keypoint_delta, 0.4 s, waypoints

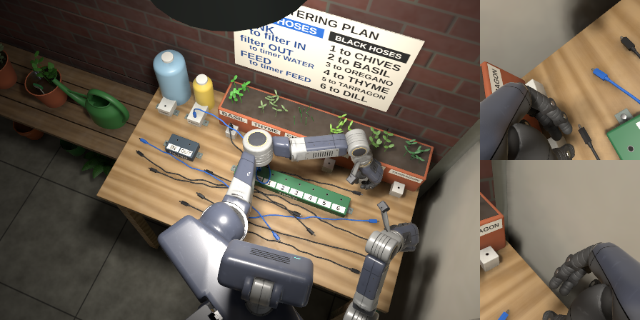R 460 1334 382, -3 93 37, 100 0 8, 25, tips 15 26 124, 24 67 125, 7 67 125, -10 40 66, -21 39 59. L 395 1421 573, -19 98 7, -92 -21 34, 10, tips 15 -35 124, 24 -59 125, 6 -60 125, -10 -40 66, -21 -39 60. Base. Camera 2372, -1 91 42, 100 2 0

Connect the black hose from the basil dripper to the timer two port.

R500500500505500501496500500t500500500i500500500m500500500r501500500l500500500 L470552506519500524501498510t499500500i500500500m500500500r500500499l500500499 B500500500
